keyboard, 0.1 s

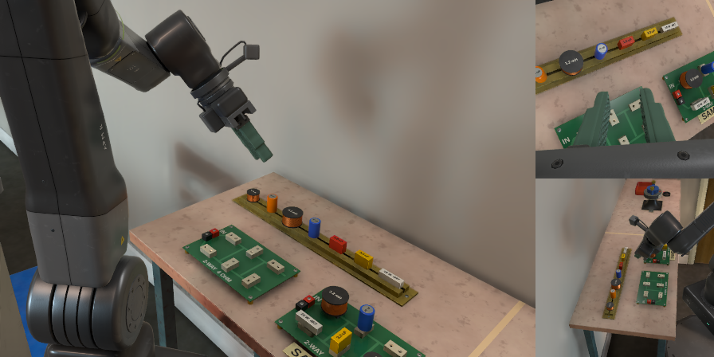R 1 358 758, 59 80 -7, 34 -32 -89, 28. Camera 563, 2 47 88, 100 -4 0

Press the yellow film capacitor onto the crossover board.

> d8 f4 s2 i2 e4 j1
